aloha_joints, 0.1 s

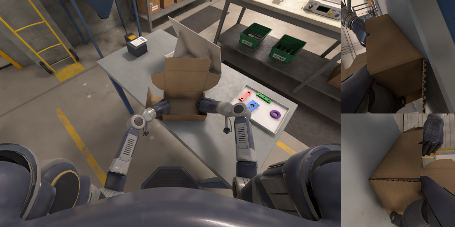R joints 75 12 -67 91 60 -64 -118, 507 -187 828, 68 0 -73, 5 100 5, 12, tips 15 33 123, 21 60 124, 4 61 125, -12 62 122, -27 63 109. L joints 6 -4 -18 93 54 -33 -135, 517 39 854, 92 0 -40, 0 100 0, 0, tips 16 -37 124, 17 -56 125, 7 -45 63, -10 -43 56, -22 -42 51. Torso joints 610. Base. Head 0 60. Camera 97 1 1454, 50 0 -87, 0 -100 0
[0.112, -0.069, -0.313, 1.631, 0.937, -0.579, -2.356, 0.00, 0.016, -0.037, 0.124, 0.017, -0.056, 0.125, 0.007, -0.045, 0.063, -0.010, -0.043, 0.056, -0.022, -0.042, 0.051, 1.313, 0.216, -1.177, 1.584, 1.042, -1.116, -2.057, 0.13, 0.015, 0.033, 0.123, 0.021, 0.060, 0.124, 0.004, 0.061, 0.125, -0.012, 0.062, 0.122, -0.027, 0.063, 0.109, 0.610, 0.000, 0.000, 0.000, 0.001, 1.052]

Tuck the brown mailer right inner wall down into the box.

[0.110, -0.073, -0.312, 1.619, 0.976, -0.563, -2.409, 0.20, 0.015, -0.021, 0.124, 0.015, -0.072, 0.125, 0.007, -0.043, 0.069, -0.010, -0.040, 0.060, -0.022, -0.040, 0.055, 1.319, 0.219, -1.170, 1.558, 1.081, -1.112, -2.110, 0.46, 0.015, 0.014, 0.124, 0.021, 0.079, 0.125, 0.004, 0.077, 0.125, -0.012, 0.075, 0.122, -0.027, 0.079, 0.110, 0.609, 0.000, 0.000, 0.000, 0.001, 1.052]
